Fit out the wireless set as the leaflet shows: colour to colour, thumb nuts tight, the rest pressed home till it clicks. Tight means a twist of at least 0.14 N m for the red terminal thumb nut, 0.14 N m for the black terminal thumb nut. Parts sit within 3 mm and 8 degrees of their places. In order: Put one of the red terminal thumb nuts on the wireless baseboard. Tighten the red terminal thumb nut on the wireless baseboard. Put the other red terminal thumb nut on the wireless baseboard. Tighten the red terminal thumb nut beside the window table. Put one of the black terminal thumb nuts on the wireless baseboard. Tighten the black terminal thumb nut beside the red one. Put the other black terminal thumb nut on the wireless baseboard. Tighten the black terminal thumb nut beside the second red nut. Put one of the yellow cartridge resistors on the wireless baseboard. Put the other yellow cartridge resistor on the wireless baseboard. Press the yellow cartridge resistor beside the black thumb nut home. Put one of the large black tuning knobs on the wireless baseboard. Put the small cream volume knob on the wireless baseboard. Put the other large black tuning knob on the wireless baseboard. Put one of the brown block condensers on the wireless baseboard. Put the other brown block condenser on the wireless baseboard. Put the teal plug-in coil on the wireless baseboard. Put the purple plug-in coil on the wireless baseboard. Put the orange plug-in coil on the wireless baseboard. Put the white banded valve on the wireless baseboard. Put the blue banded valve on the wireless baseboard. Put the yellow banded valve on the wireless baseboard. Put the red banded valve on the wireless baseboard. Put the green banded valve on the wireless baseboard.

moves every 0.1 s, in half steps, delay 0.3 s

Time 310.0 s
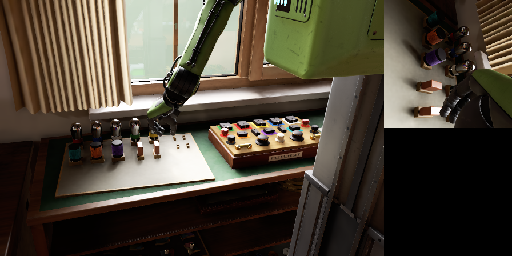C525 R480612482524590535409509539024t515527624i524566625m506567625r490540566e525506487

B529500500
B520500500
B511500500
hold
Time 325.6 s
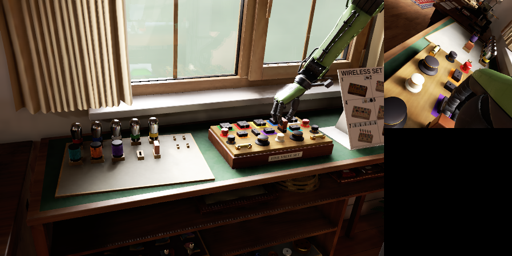C525 R587618524497600500405497470011t515534623i523560625m506560625r490543556e629510503

R500486500496498498500i500503500m500503500
R498472501492494495500t500498500
R492450503487488492500t500498500r500499503
R485434503483484489500i500501500m500501500r500499505
R468430502482486488500t500498501r500499505
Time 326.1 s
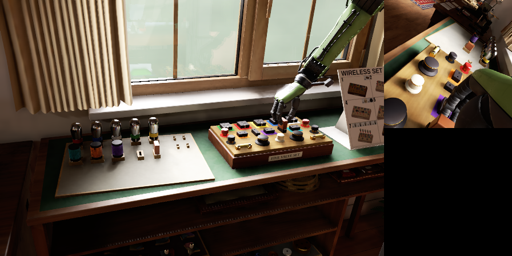C525 R587617524498600499405497469017t515531624i523564625m506563625r490543556e629508503

R452436500484490486500t500498501i500502500m501502500r500499505
R446456497488500489500r500499505
R450476497493508493500t501499500r500499504
R473490499m500501500
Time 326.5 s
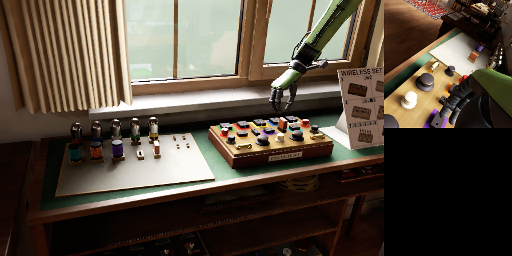C525 R584604525506599488408501460021t514529624i523565625m506565625r490542560e622497510

R493496500499502498500r500499501
hold
hold
hold
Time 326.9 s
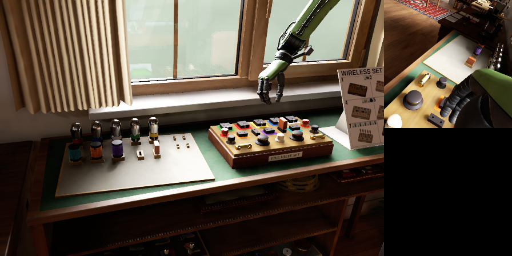C525 R574598524512598482408504461024t515527624i523567625m507567625r490541566e614491513

B505500500
B515500500
B525500500
B535500501
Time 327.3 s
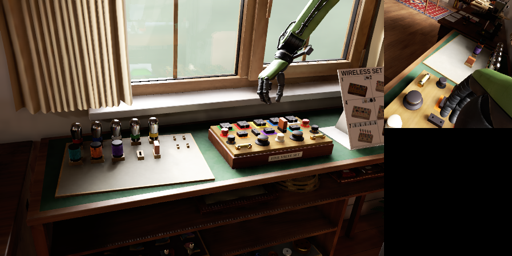C525 R574598524512598482408504462025t515527624i523567625m506567625r490540566e614491513

B544500501
B551500501
B557500500
B562500500
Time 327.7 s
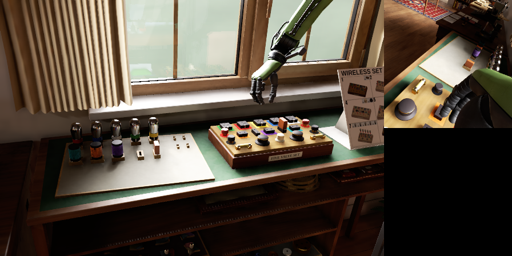C525 R565598521511598482408504462025t515527624i523567625m506567625r490540566e604491509

B566500501
B567500501
B567500501
B565500501
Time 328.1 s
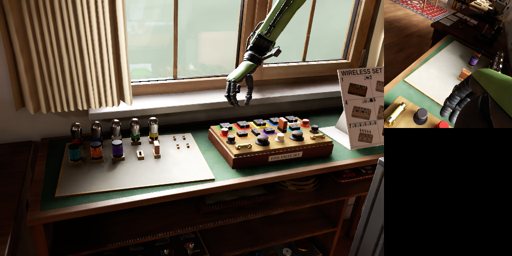C525 R542598513512598482408504462025t515527624i523567625m506567625r490540566e581491502

B562500501
B557500501
B550500501
B542500500
